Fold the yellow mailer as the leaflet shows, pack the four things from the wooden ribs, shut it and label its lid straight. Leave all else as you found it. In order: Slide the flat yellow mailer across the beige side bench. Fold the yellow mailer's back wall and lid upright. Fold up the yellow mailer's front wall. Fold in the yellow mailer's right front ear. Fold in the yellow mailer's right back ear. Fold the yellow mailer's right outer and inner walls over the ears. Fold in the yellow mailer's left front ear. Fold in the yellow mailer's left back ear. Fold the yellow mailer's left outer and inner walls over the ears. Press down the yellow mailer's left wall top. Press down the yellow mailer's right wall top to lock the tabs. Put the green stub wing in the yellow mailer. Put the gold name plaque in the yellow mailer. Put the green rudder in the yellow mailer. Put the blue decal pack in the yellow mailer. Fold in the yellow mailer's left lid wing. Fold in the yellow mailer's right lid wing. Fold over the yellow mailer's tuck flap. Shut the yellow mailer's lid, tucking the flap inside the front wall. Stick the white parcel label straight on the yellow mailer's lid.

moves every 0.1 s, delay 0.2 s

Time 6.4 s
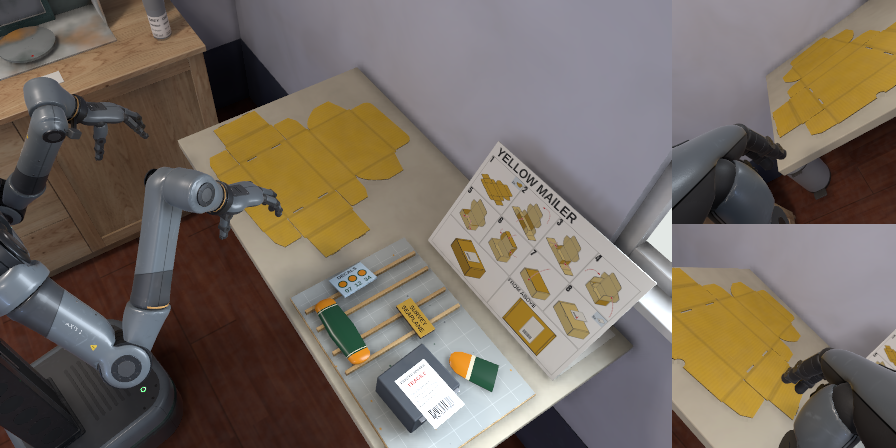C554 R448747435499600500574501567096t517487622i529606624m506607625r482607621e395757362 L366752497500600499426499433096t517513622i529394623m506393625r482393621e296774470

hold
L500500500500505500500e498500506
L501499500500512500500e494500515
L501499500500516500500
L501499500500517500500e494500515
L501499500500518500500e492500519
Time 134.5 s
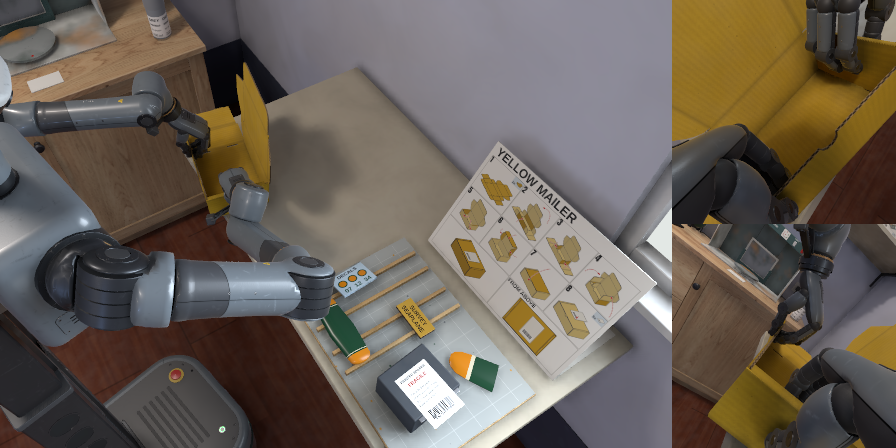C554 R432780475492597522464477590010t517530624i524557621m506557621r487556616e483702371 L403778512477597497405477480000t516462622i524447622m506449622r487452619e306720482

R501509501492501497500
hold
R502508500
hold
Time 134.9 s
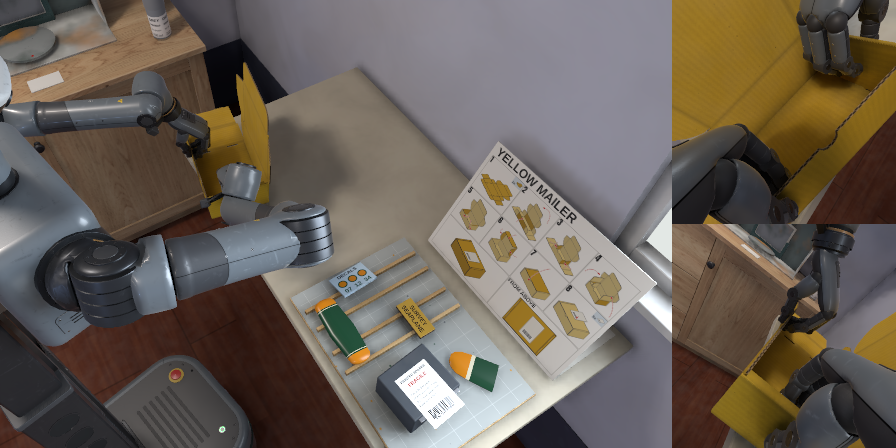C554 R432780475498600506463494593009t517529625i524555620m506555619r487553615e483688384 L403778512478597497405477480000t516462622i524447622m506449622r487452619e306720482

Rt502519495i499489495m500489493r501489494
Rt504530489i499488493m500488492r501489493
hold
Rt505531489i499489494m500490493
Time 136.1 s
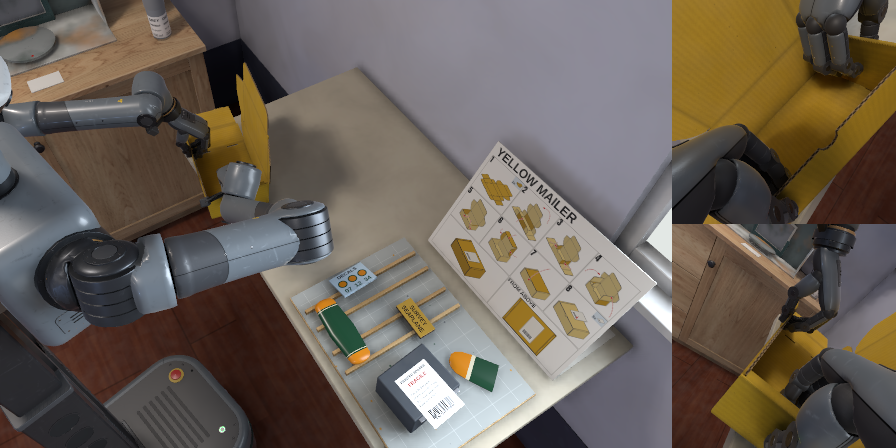C554 R432780476498600505463495593008t517529625i524554619m506554618r487553614e482688385 L403778512478597497405477480000t516462622i524447622m506449622r487452619e306720482

R503507497514501506500
R503507497515501506500
R503507498515501506500
R504507498514502506500
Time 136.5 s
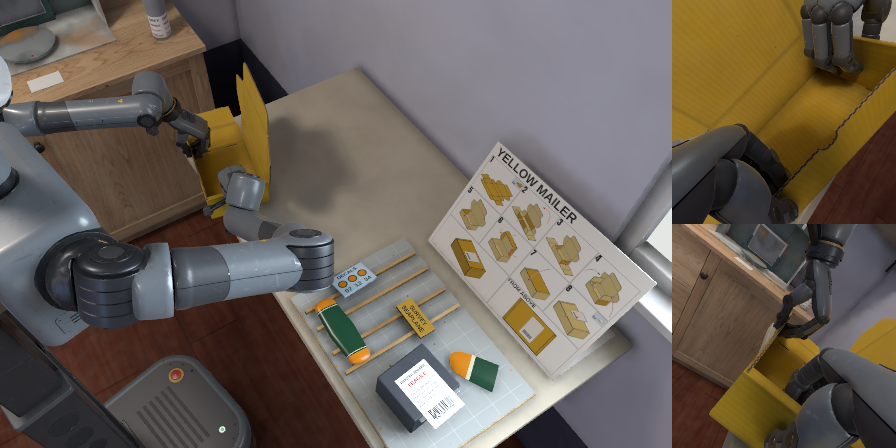C554 R432780475493598517464482591009t517529625i524554619m506554618r487553614e483698375 L403778512477597497405477480000t516462622i524447622m506449622r487452619e306720482

R504507499509502504500
hold
hold
Rt501510499i499489495m500489494r501489495
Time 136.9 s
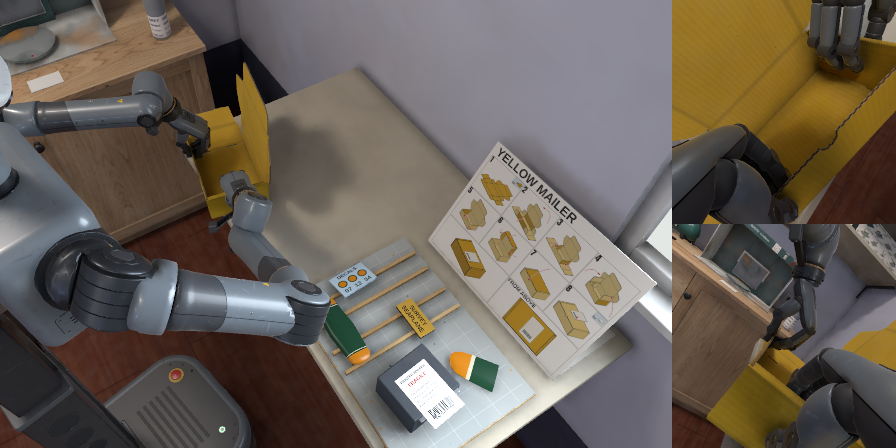C554 R432780475487594533465465587009t517531624i524557620m506556620r486556616e480713362 L403778512478597497405477480000t516462622i524447622m506449622r487452619e306720482

Rt504525493i499487494m500488493r501488493
hold
R503507501t504526492i499488494
Rt503524493
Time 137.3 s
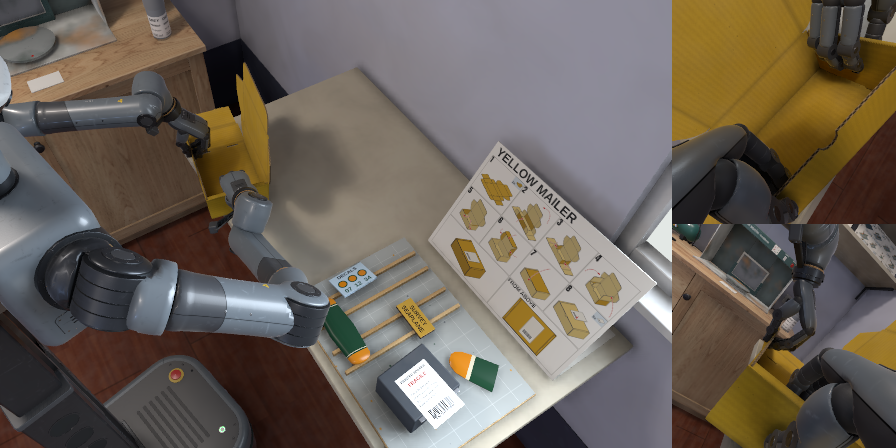C554 R432780475487593533465464587010t517529625i524556620m506556620r487556616e480713362 L403778512478597497405477480000t516462622i524447622m506449622r487452619e306720482

hold
Rt503523494
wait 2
R502507502496501499500
R501508503491501497500
R500508504488501496500
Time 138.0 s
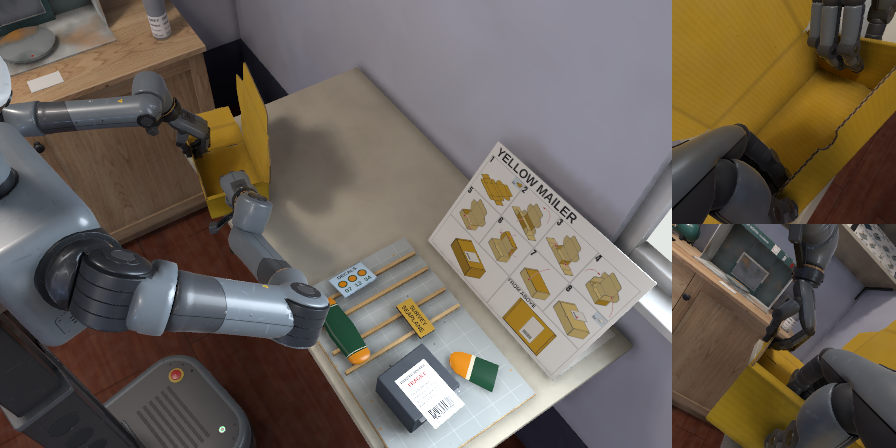C554 R432780475487594533465465587010t516530625i524556620m506556620r487556616e479713362 L403778512478597497405477480000t516462622i524447622m506449622r487452619e306720482

R500509504487502495500
R500510503487502495500
R501510502487501495500e495467536
R502510501492501497500e495479523
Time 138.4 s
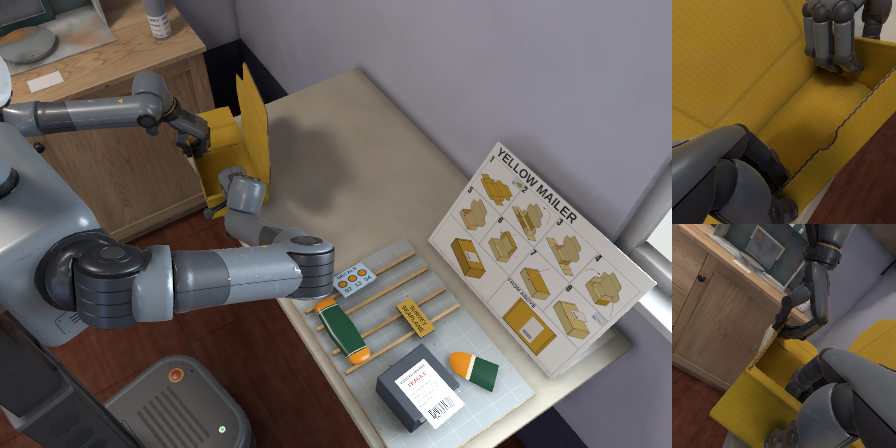C554 R432780475495599515464484592008t516529625i524554619m506553618r487553614e483698375 L403778512477597497405477480000t516462622i524447622m506449622r487452619e306720482

R502509500497501499500e498498505
Rt503523494i499491496m500491495r501492495e500508497
Ri499490495m500491494
Rt503521494i499489494m500489492r501490494
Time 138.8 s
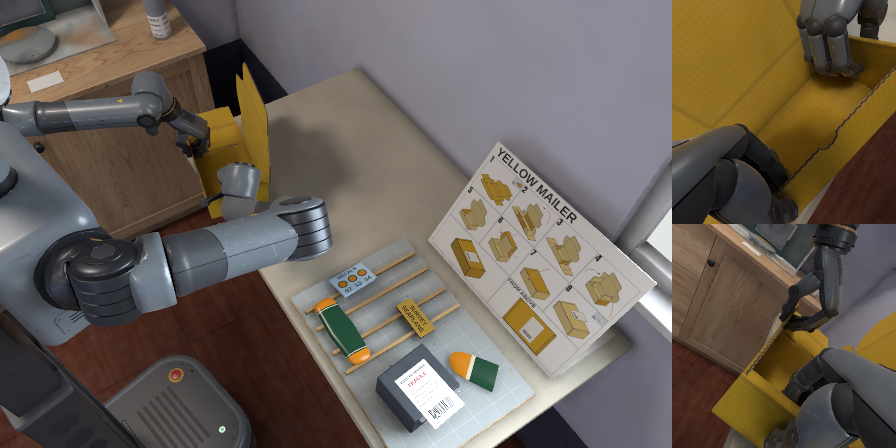C554 R432780476499600505464495593007t516529625i524552618m506552617r487551613e482687386 L403778512478597497405477480000t516462622i524447622m506449622r487452619e306720482

Rt505533487i499488493r501490493
hold
hold
hold
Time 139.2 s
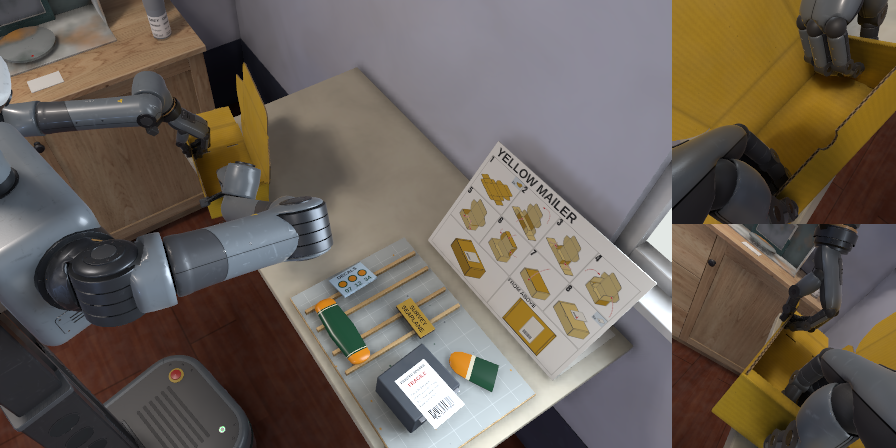C554 R432781476499600504463495593006t516529625i524551618m506551616r487550612e482687386 L403778512478597497405477480000t516462622i524447622m506449622r487452619e306720482

hold
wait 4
R500512501494501498500 L500506501t502485494i499507497m500503499
R499516502487501496500 L501503503t500501500i500501500m500501500
R499520502484501494500 L501502503i500499500m500499500r500499500
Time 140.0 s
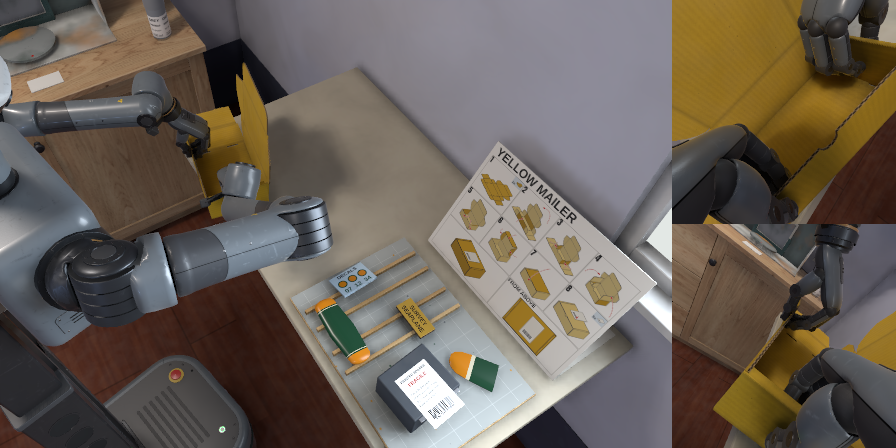C554 R432781475499600504463496593004t517530624i524551617m506551616r487550611e482686386 L403778512478597497405477480000t516462622i524447622m506449622r487452619e306720482

R500522501486501494500 Lt500501500i500498500m500498500r500498500
R501519499495501499500 Lt500501500i500498500m500497500r500497500
R503515496505501503500 Lt500502500i500497500m500497500r500496500
R503513495510501505500 Lt500509501i501490501m500487501r499489501
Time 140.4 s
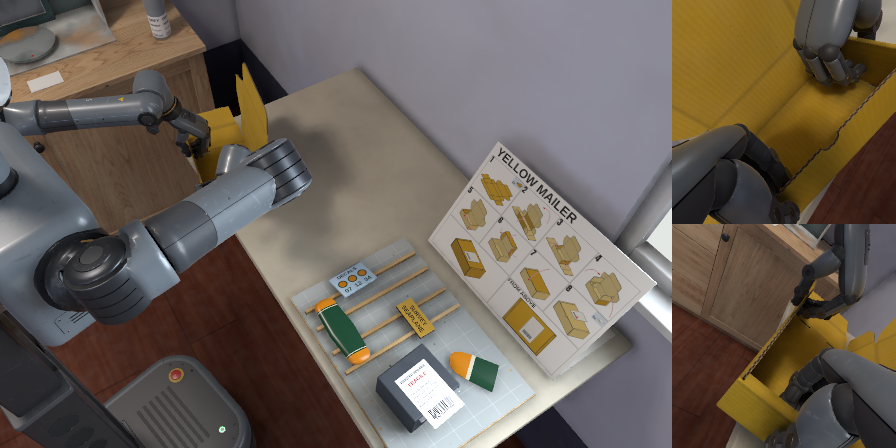C554 R432783476507599484464517592003t516528625i524547614m506548612r487546608e471670404 L403778512477597496405477481001t516464622i524445623m506447623r487451619e307720482

R504513495510501505500 L503498502t500514501i502480501m500486501r499483502
R503513497506501504500 L500481503499499501500i501485501m500485501
L498465505499499502500t500508500i501493501m500491501r499489501
R502513500 L498465509499503502500r499492500
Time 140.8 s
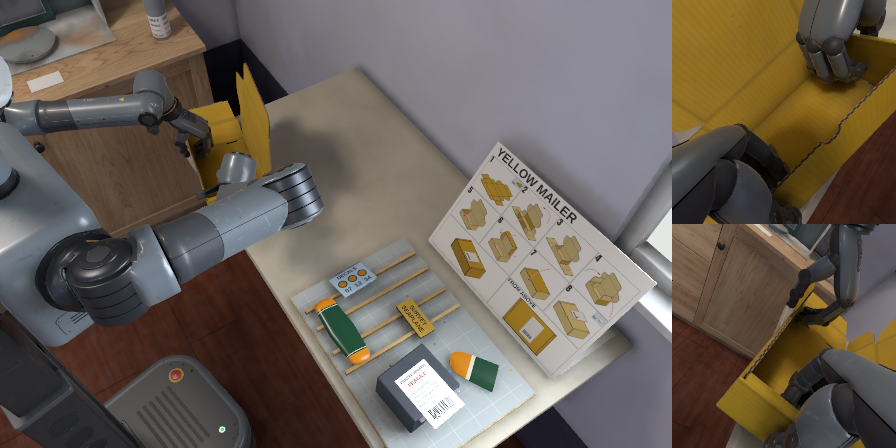C554 R432783476503600495463506593003t516527625i524546614m506547612r487546608e478680395 L403778512477597496405476481019t516471623i525435624m506436623r486440620e307720482

L499475513499508501500
L500485516499512499500m500499500
L500491519499515497500
L500495521499517496500i500499500
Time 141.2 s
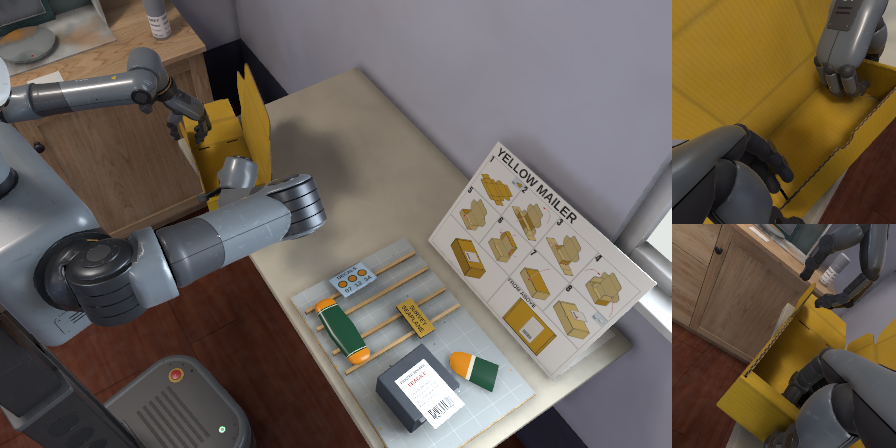C554 R432783476502600496464504593003t516527625i524546614m506547613r487546608e479681393 L401764515475597497404474486035t516479623i526427625m506428624r485428621e306714486

L500495521500517496500
L500495520500516496500
L500495519500515497500
L500498513500510498500
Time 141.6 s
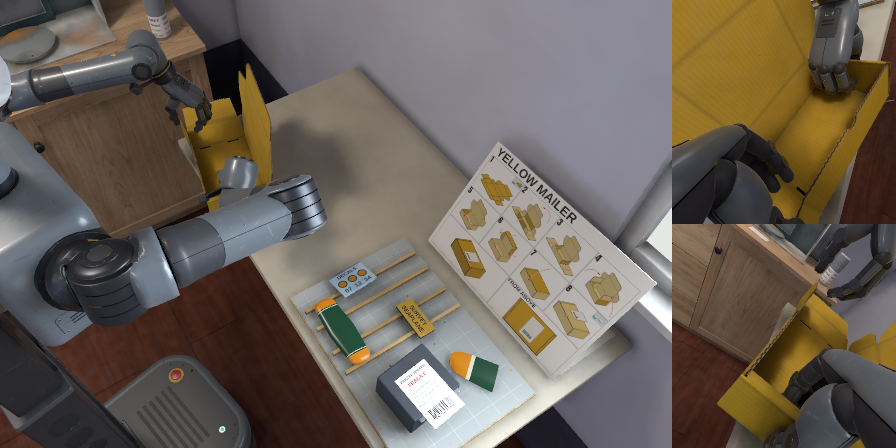C554 R432783476502600496464504593003t517527625i524546615m506547613r487546608e479682393 L401760523480598502403480510036t516479623i526427625m506427624r485427621e308710489

hold
hold
hold
hold
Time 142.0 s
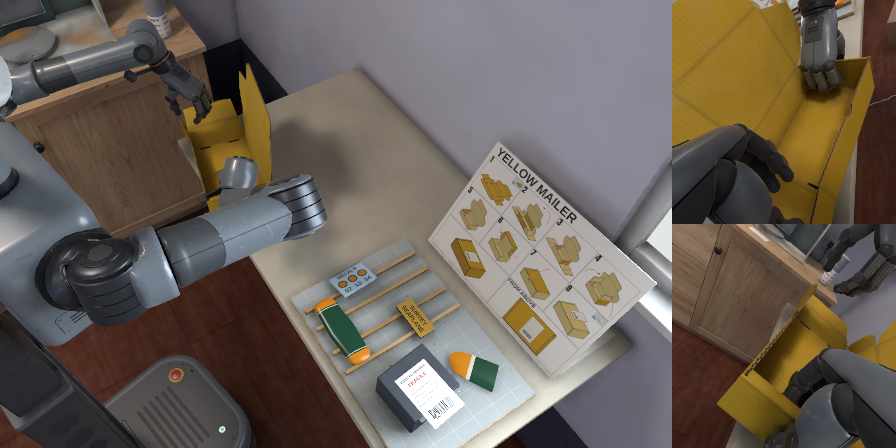C554 R432783476502600496464504593003t517527625i524546615m506547613r487546608e479681393 L401759528484599504404483524036t516479623i526427625m506427624r485427621e310709491

hold
L501502501
hold
L501502501
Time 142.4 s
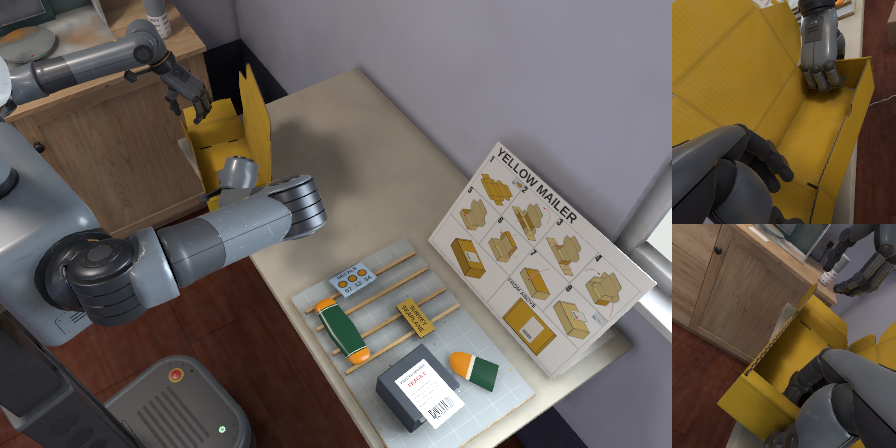C554 R432783476502600496464504593003t517527625i524546615m506547613r487546608e479682393 L401759528484599504404483524036t516479623i526427625m506427624r485427621e310709491

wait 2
R499506502495500499500
R500501504491500498500
R508500499494498498500
R518499491498495499500 L498501498
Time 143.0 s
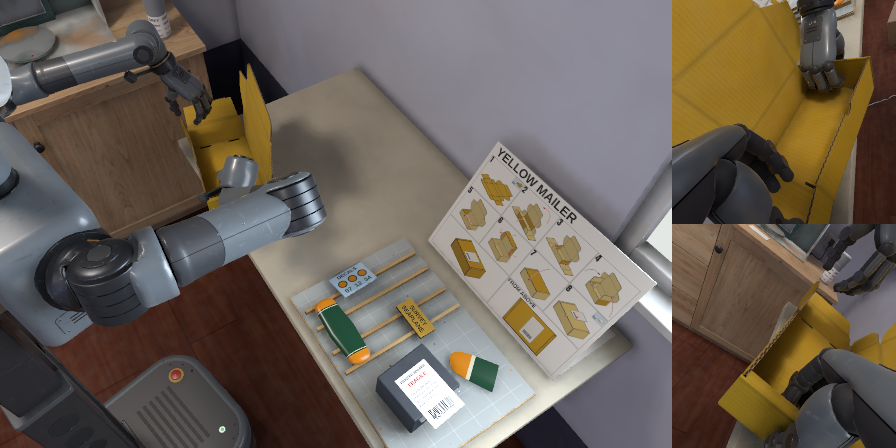C554 R433783475503600493464507593003t517528625i524547615m506548613r487546608e477678396 L401759528484599504404483524036t516479623i526427625m506427624r485427621e310709491

R526500482500493500500r500495496 L495502482500499498500
R532500479501491500500r500494495 L492505466499498496500
R535500477501490500500r500493495 L489507461499497496500
R535500478500489500500 L488508463499495498500
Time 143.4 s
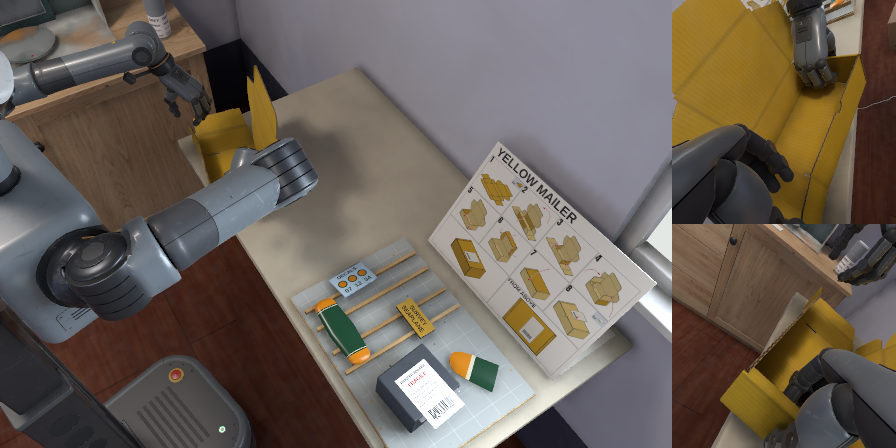C554 R439783472505599487458514590003t517529625i524548616m506548614r487545608e475669399 L400760526485599504404484523036t516479623i526427625m506427624r485427621e307710489

R536500479500489500500m500492494r501493495 L490509465499492502500
R537501479500489500500t503533488i499491495m500492493e500488497 L492509467500489505500
R536501479500490500500e503493494 L494509466500487508500
R533500480500491500500e508500488 L496509466500486509500
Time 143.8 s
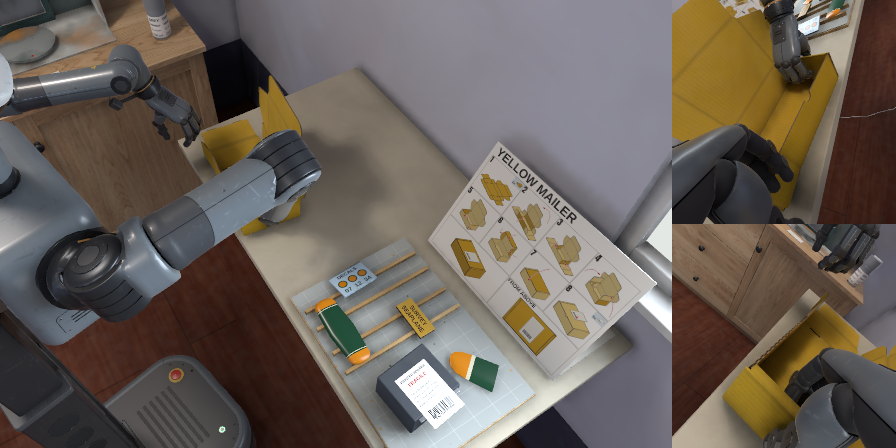C554 R455782462507599489444513582003t518529625i524549616m506548614r487543607e476660396 L395763509487599502402487516036t516479623i526427625m506427624r485427621e296710482

R528501484500492500500e511505484 L496509467500486510500
R522502487499493500500e510508486 L496508469500487509500
R513507493e508512490 L497504481500491505500
R505513498e506517494
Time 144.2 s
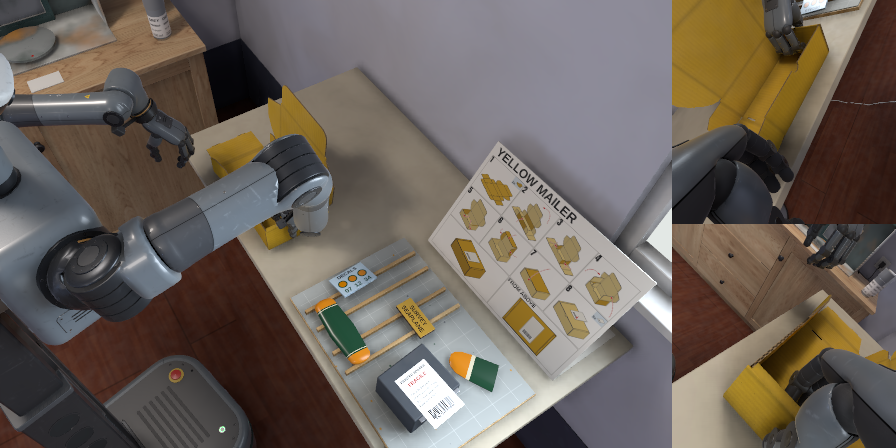C554 R469782454508599491433512573003t518528625i524549616m506547613r488542607e479660391 L392767494474597498404474495036t516479623i526427625m506427624r485427621e293711478

R501514499e503514498 L500501500
R501513498500500500500e502510499
hold
hold
